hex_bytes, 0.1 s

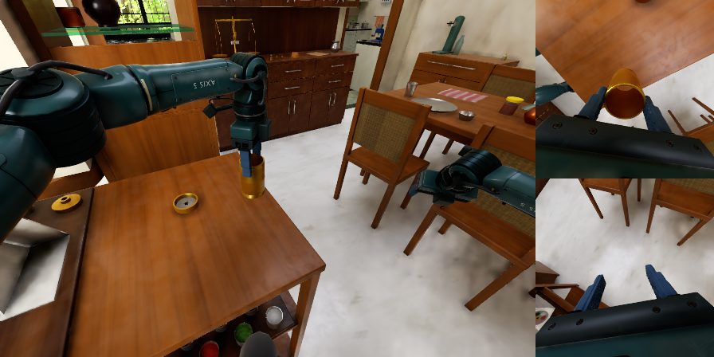R 457 422 470, 23 82 53, 92 0 -40, 71. L -38 303 456, 0 100 0, 27 0 96, 62. Base. Camera 502, 0 61 79, 100 0 0

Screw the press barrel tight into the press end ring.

7B18038738008008005B77FF80288B800800800871800800800
